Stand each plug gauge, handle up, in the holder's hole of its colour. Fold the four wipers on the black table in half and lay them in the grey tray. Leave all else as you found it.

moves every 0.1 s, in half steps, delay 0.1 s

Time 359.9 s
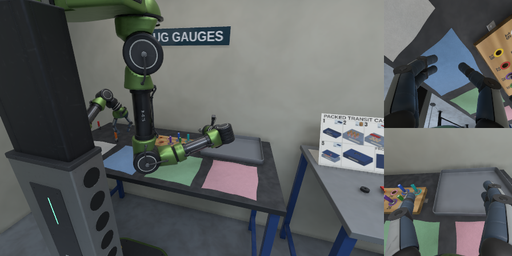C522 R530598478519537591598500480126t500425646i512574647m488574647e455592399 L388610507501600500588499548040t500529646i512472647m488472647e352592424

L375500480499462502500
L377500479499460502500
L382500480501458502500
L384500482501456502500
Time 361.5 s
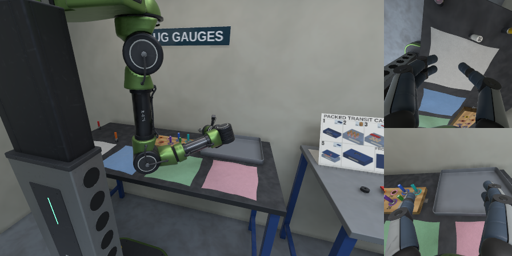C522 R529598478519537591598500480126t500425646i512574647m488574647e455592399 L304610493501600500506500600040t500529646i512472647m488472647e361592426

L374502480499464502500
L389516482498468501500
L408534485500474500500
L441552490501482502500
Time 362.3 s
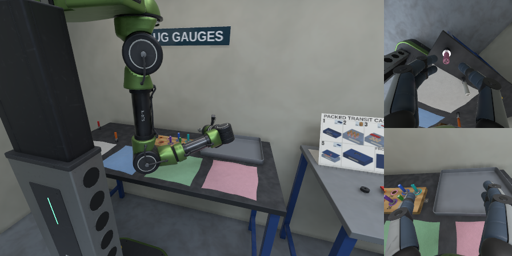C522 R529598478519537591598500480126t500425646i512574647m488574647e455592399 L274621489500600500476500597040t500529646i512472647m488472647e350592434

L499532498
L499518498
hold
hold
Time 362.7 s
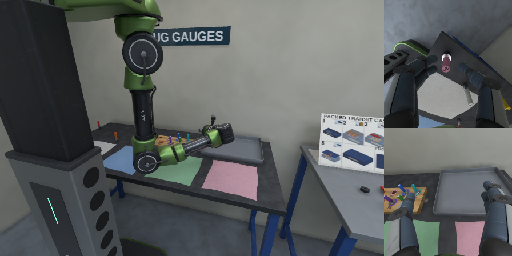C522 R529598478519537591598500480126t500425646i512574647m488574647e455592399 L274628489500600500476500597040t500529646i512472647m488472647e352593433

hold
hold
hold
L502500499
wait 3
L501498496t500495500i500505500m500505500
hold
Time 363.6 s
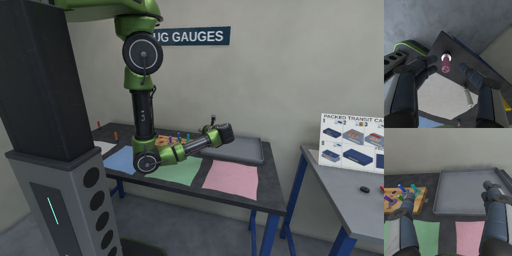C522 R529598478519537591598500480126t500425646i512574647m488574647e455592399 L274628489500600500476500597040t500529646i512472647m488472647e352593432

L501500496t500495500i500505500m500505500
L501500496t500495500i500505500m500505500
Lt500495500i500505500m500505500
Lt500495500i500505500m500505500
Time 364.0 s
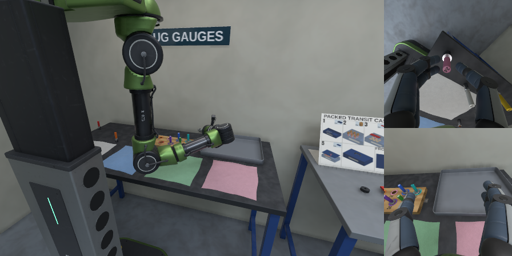C522 R529598478519537591598500480126t500425646i512574647m488574647e455592399 L275628489500600500476500597028t500523646i512478647m488478647e353593432

Lt500495500i500505500m500505500
Lt500495500i500505500m500505500
Lt500495500i500505500m500505500
Lt500495500i500505500m500505500
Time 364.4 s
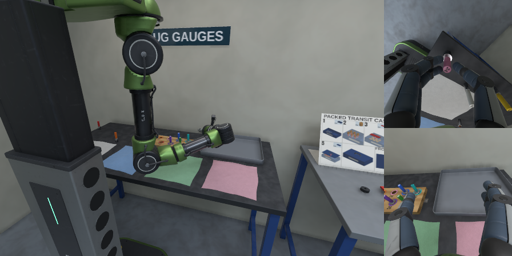C522 R529598478519537591598500480126t500425646i512574647m488574647e455592399 L275628488500600500476500597016t500517646i512484647m488484647e353593432

Lt500495500i500505500m500505500
Lt500495500i500505500m500505500
Lt500494500i500505500m500505500
Lt500500499i500506500m500501500
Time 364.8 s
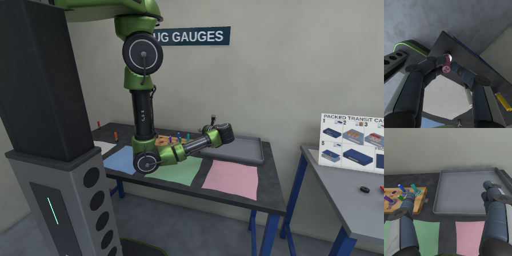C522 R529598478519537591598500480126t500425646i512574647m488574647e455592399 L275628488500600500476500597007t500512646i512489647m488488647e353593432

Lt500496498i500503499m500504499
Lt500491496i500505497m500507497
Lt500489495i500505496m500508496
Lt500491496i500504497m500506497
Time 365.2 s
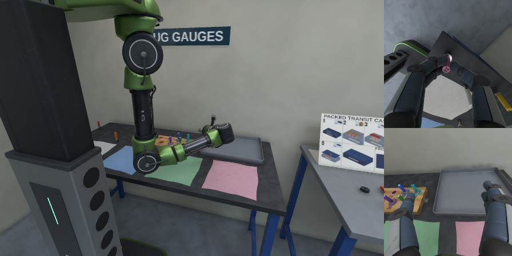C522 R529598478519537591598500480126t500425646i512574647m488574647e455592399 L275628488500600500476500597004t500511646i512491647m488489647e353593432

hold
Lt500493497m500507497
Li500505498
L500496500i500506498m500508497
L500488500
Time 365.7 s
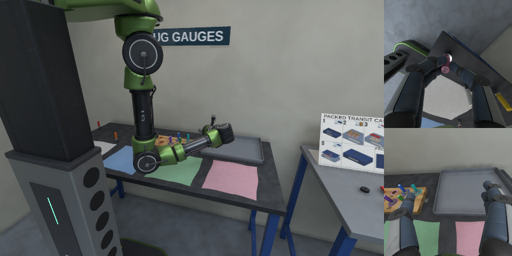C522 R529598478519537591598500480126t500425646i512574647m488574647e455592399 L275628488500600500476500597004t500510645i512490646m488489647e353593432

L499476498
L501460498t500492497
L499446498
L499430498i500506498m500509497
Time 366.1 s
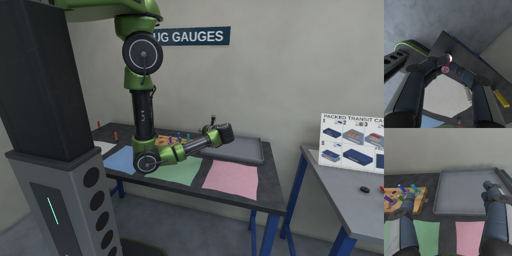C522 R529598478519537591598500480126t500425646i512574647m488574647e455592399 L275625489500600500476500597004t500510645i512490646m488489647e352593433

L502416499t500491496i500507497m500510496
L515406502500504500500
L533404507499510498500
L565430515499520498500
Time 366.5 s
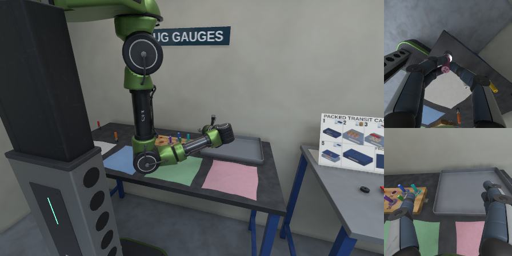C522 R529598478519537591598500480126t500425646i512574647m488574647e455592399 L275611489499600500477500597003t500510645i512491646m488489647e348592435

L592460521499528498500
L610486526500534500500
L616496527500536500500
L617498529500536500500
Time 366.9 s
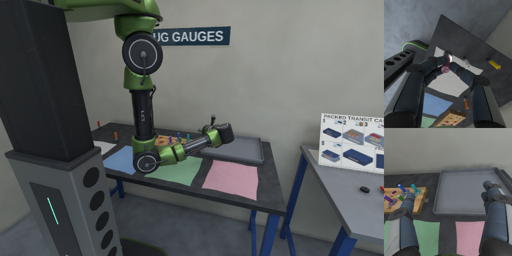C522 R529598478519537591598500480126t500425646i512574647m488574647e455592399 L289602493500600500491500600003t500510645i512491646m488489647e351592434

L616498527499536498500
L616498527499536498500
L616500527501536498500
L615500529501538498500
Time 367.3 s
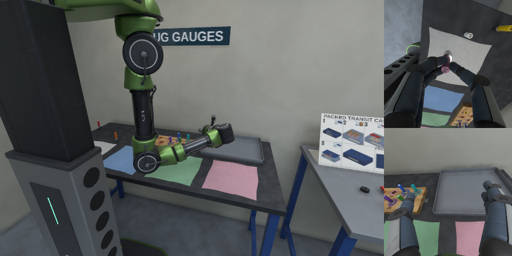C522 R529598478519537591598500480126t500425646i512574647m488574647e455592399 L310602498499600499514501599003t500510645i512491646m488489647e358592428

L615500529501540498500
L614500527501542498500
L612500528501542498500
L612498528501542498500
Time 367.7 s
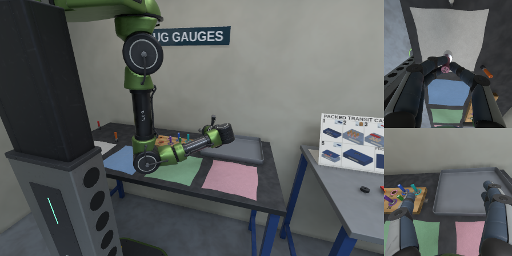C522 R530598478519537591598500480126t500425646i512574647m488574647e455592399 L331602503499600500537501593003t500510645i512491646m488489647e359592423

L612498528499540498500
L612498528499540498500
L613498530501542498500
L613500530501540498500
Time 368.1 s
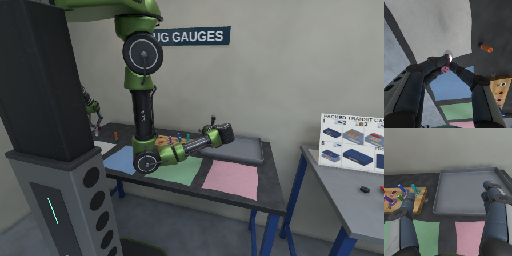C522 R529598478519537591598500480126t500425646i512574647m488574647e455592399 L351602508499600499560501580003t500510645i512491646m488489647e356592423

L615500529501538498500
L615498531501536498500
L617498531501532498500
L617498531499530498500
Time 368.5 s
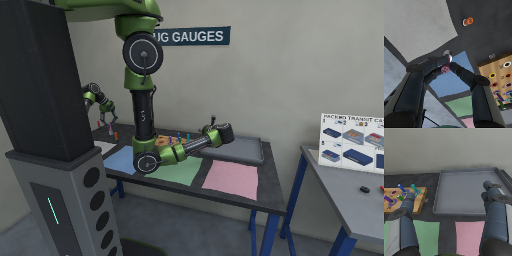C522 R530598478519537591598500480126t500425646i512574647m488574647e455592399 L372602513499600500577501564003t500510645i512491646m488489647e354593430

L617498531499528498500
L615498531501530498500
L615498531501530498500i500505498m500511495
L617498529501528498500
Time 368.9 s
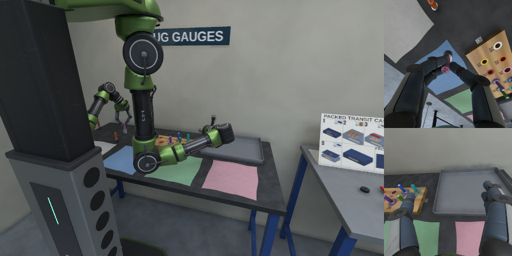C522 R530598478519537591598500480126t500425646i512574647m488574647e455592399 L392602519499600500588501548003t500510645i512491646m488489647e357592441

L617498529499526498500
L617498529500524500500
L615498529500522500500
L615496529500518500500
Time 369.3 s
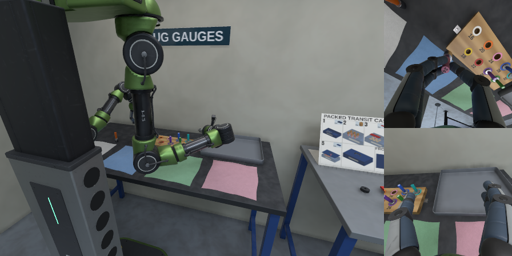C522 R530598478519537591598500480126t500425646i512574647m488574647e455592399 L413602524499600499594501533003t500510645i512491646m488489646e364590452

L615496529501516502500
L615496529501516502500
L615498529501516502500
L614498527500516500500
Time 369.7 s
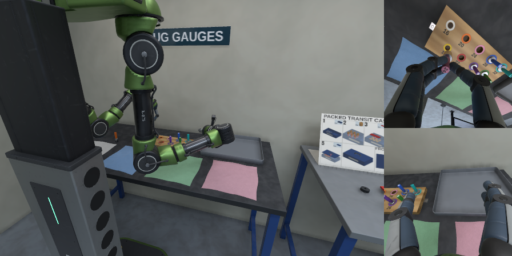C522 R530598478519537591598500480126t500425646i512574647m488574647e455592399 L434602530497600499597503522003t500510645i512491646m488489646e375585463

L612500528500516500500
L598512524500514500500
L581530520501510502500
L551548512500506500500
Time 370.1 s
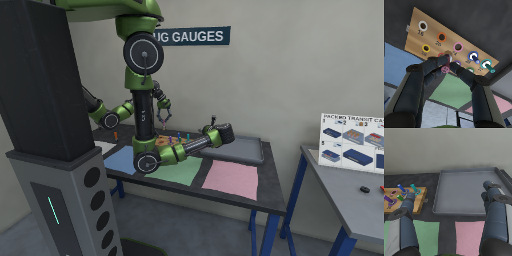C522 R530598478519537591598500480126t500425646i512574647m488574647e455592399 L455603535496600499599504513003t500510645i512491646m488489646e388577471

L524560505
L504558501
L498552499
L496540499
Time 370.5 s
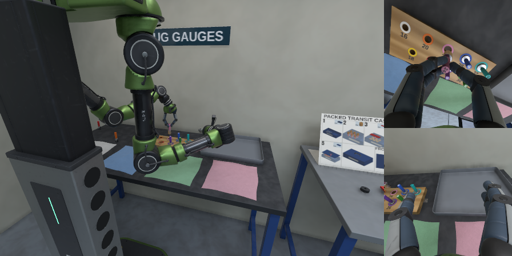C522 R530598478519537591598500480126t500425646i512574647m488574647e455592399 L462613537495600499599505510003t500510645i512491646m488489646e391575473

L496530499
L498516499
hold
hold
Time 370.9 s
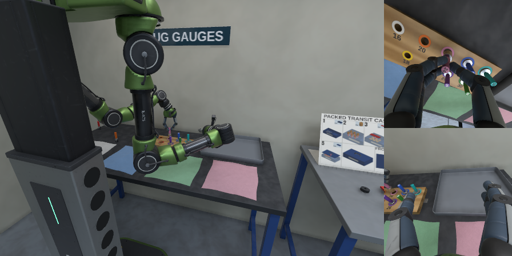C522 R530598478519537591598500480126t500425646i512574647m488574647e455592399 L462619537496600499599505510003t500510645i512491646m488489646e390576472

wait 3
L496498499
L496496499
hold
hold
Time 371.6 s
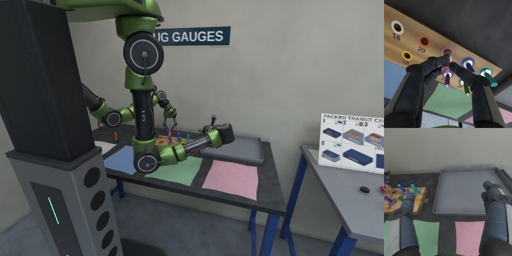C522 R530598478519537591598500480126t500425646i512574647m488574647e455592399 L461619537496600499599504510003t500510645i512491646m488489646e390576472

hold
L498500499499500502500
L498504499
L498506499499500502500
L498506499
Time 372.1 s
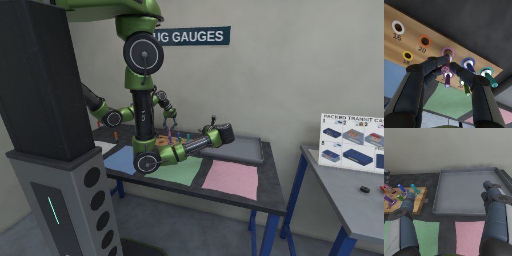C522 R530598478519537591598500480126t500425646i512574647m488574647e455592399 L461619537495600498599505510003t500510645i512491646m488489646e390575472

L498504499
L498504499
L498504499
L498508499
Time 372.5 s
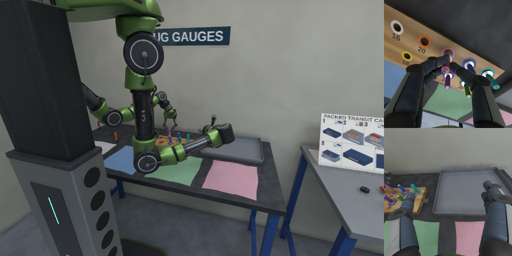C522 R530598478519537591598500480126t500425646i512574647m488574647e455592399 L461621537494600498599506510003t500510645i512491646m488489646e390575472

L498512499
L498514499
L498516499
L498516499
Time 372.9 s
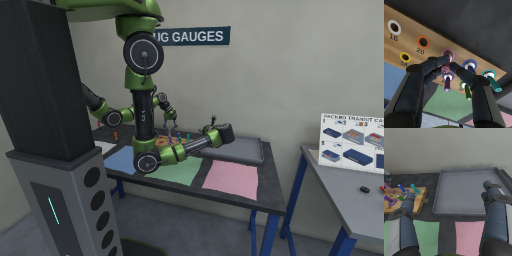C522 R530598478519537591598500480126t500425646i512574647m488574647e455592399 L461623537494600498599506510003t500510645i512491646m488489646e390576472

L498514499t500492497i500505499m500512495
L498512499
L498508499
hold
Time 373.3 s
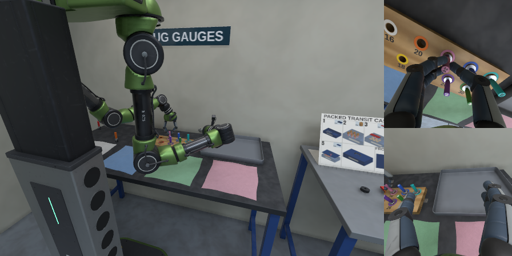C522 R530598478519537591598500480126t500425646i512574647m488574647e455592399 L461626537494600498599506510003t500510645i512491646m488489646e390576472

L498500499
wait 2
L498500499t500496498i500502499m500506497
Lt500501500i500501500m500501500
Lt500502500i500498500m500498500
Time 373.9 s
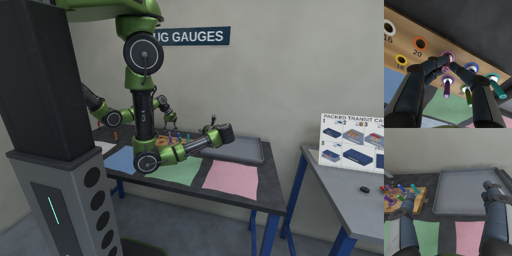C522 R530598478519537591598500480126t500425646i512574647m488574647e455592399 L461627537494600498599506510003t500511645i512491646m488489646e390576472

Lt500502500i500497500m500497500
Lt500503500i500495500m500496500
Lt500508500i500490500m500492500
Lt500516500i500481500m500482500
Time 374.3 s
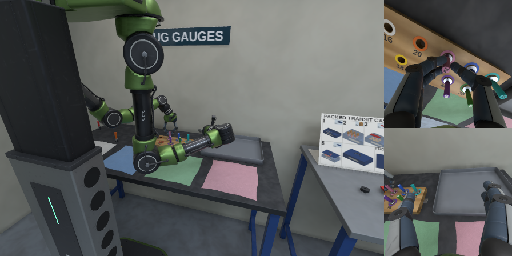C522 R530598478519537591598500480126t500425646i512574647m488574647e455592399 L461627537494600498599506510009t500513645i512489646m488486647e390576472

Lt500514500i500485500m500486500
Lm500491500
Li500497500m500498500
hold
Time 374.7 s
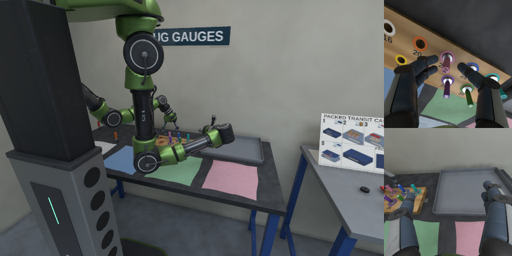C522 R530598478519537591598500480126t500425646i512574647m488574647e455592399 L461627537494600498599506510039t500528645i512473646m488472647e390576472

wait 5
L498490499
L498476499
L498456499
L498434499
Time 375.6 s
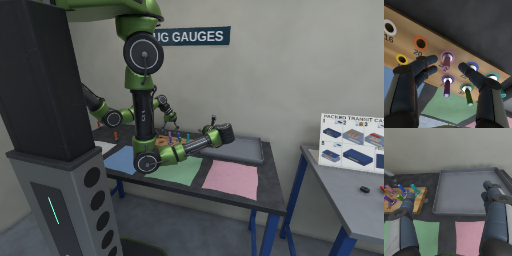C522 R530598478519537591598500480126t500425646i512574647m488574647e455592399 L461625537494600498599506510040t500529645i512472646m488472647e390576472

L478424504500498500500
L449426517499490498500
L417446528501484498500
L392470538503480495500
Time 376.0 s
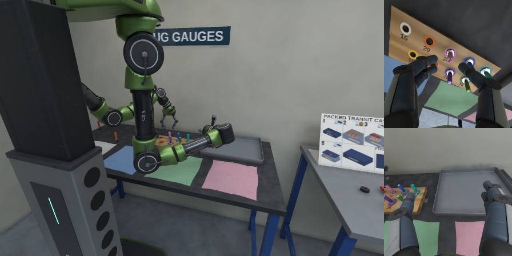C522 R530598478519537591598500480126t500425646i512574647m488574647e455592399 L458614538495600498599506512040t500529645i512472646m488472647e389576473

L381488541503478495500
L377496542501476496500
L377498542501476498500
L377500542503476497500
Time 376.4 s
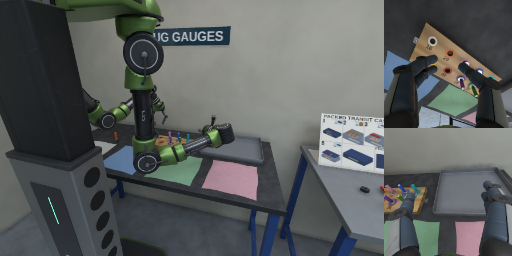C522 R530598478519537591598500480126t500425646i512574647m488574647e455592399 L439610546498600499597502525040t500529645i512472646m488472647e379580472

L377500542503474497500
L377498542502474499500
L379498541500474500500
L379498543500474500500
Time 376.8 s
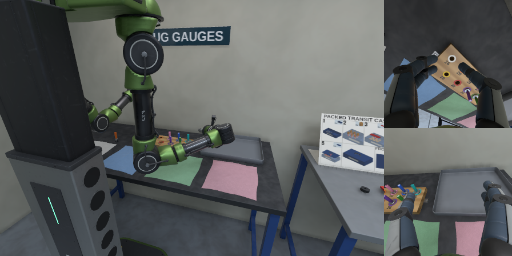C522 R530598478519537591598500480126t500425646i512574647m488574647e455592399 L417610553500600500592500540040t500529645i512472646m488472647e370583471

L379500543500474500500
L379500543501474502500
L379498541501474502500
L379498541501474502500
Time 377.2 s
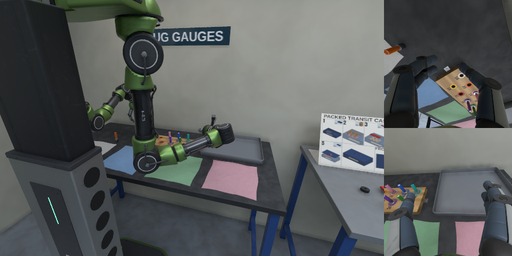C522 R530598478519537591598500480126t500425646i512574647m488574647e455592399 L395610562501600500584500554040t500529645i512472646m488472647e363583472

L379498541500474500500
L377498542500474500500
L377498544501476502500
L379498543501476502500
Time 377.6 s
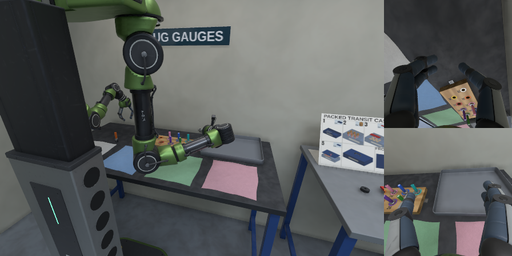C522 R530598478519537591598500480126t500425646i512574647m488574647e455592399 L374610569501600500574500567040t500529645i512472646m488472647e356581476

L379498543501476502500
L379498541501476502500
L379498541502476501500
L379498541502478499500
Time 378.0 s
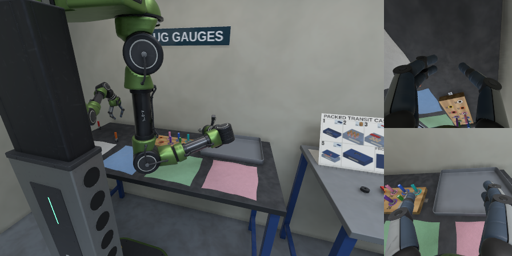C522 R529598478519537591598500480126t500425646i512574647m488574647e455592399 L352610577500600499563500577040t500529645i512472646m488472647e349578482

L381498541502478499500
L381498541500480500500
L379498541501480502500
L379498543501480502500
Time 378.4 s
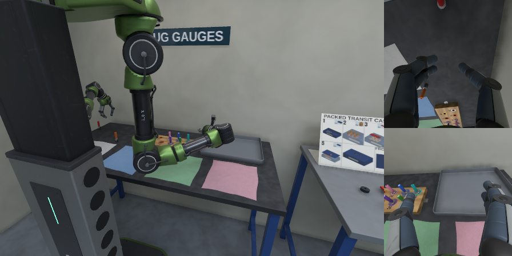C522 R529598478519537591598500480126t500425646i512574647m488574647e455592399 L331610585501600500552500585040t500529645i512472646m488472647e341572488

L388506539501480502500
L403522532501484502500
L429542523502488501500
L460558512
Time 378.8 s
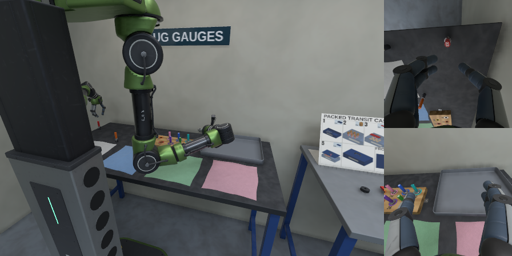C522 R529598479519537591598500480126t500425646i512574647m488574647e455592399 L310612593500600499542501591040t500529645i512472646m488472647e331563496

L485564504
L496558499
L501548498
L501536498
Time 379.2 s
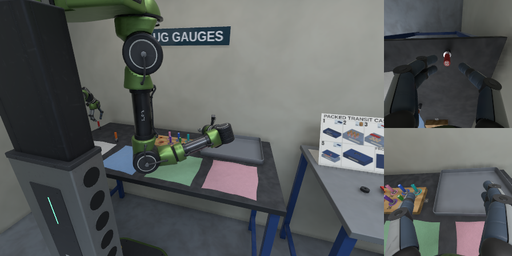C522 R529598479519537591598500480126t500425646i512574647m488574647e455592399 L305623595500600500539500592040t500529645i512472646m488472647e329560498

L501522498
L501510498500500500500
hold
hold
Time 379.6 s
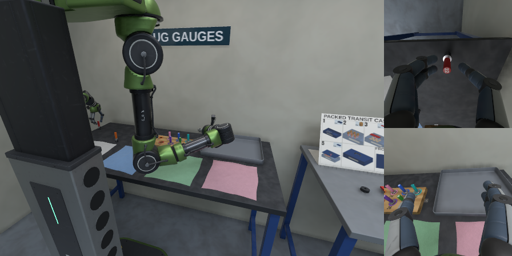C522 R529598479519537591598500480126t500425646i512574647m488574647e455592399 L305628595500600500539500592040t500529645i512472646m488472647e328559498

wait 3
L503498497
L505496496
hold
hold
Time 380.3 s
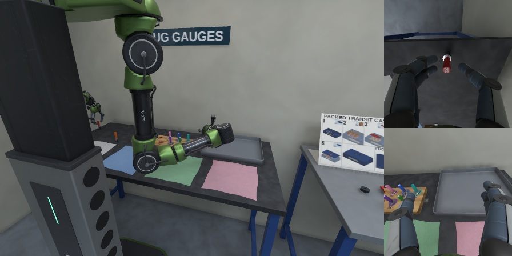C522 R529598479519537591598500480126t500425646i512574647m488574647e455592399 L305628595500600500539500592040t500529645i512472646m488472647e329559498

hold
Lt500496500i500504500m500504500
Lt500495500i500505500m500505500
Lm500505500
Lt500495500i500505500m500505500
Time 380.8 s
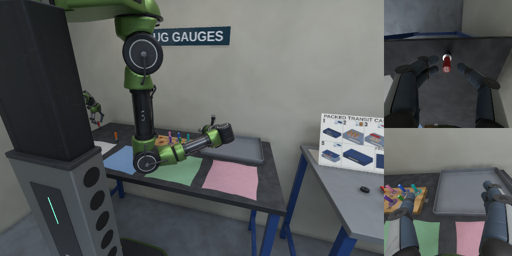C522 R529598479519537591598500480126t500425646i512574647m488574647e455592399 L305628595500600500539500592033t500526645i512475646m488475647e329560498

Lt500495500i500505500m500505500
Lm500505500
Lt500495500i500505500m500505500
Lt500495500i500505500m500505500
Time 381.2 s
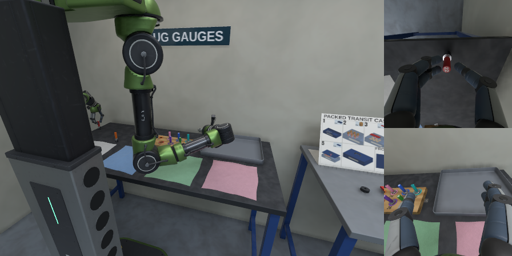C522 R529598479519537591598500480126t500425646i512574647m488574647e455592399 L305628595500600500539500592023t500521645i512480646m488481647e329560498

Lm500505500
Lt500495500i500505500m500505500
Lt500495500i500505500m500505500
Li500505500m500505500
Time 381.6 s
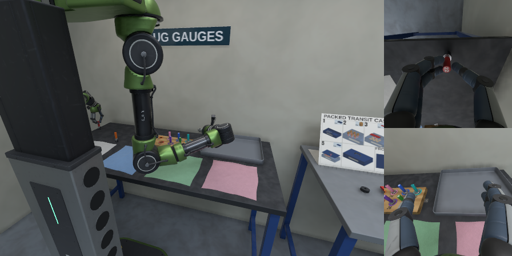C522 R529598479519537591598500480126t500425646i512574647m488574647e455592399 L305628595500600500539500592012t500515645i512486647m488486647e329560498

Lt500495500i500505500m500505500
Lt500501500i500505500m500501500
Lt500501500i500502500
Lt500496498i500502499m500504498
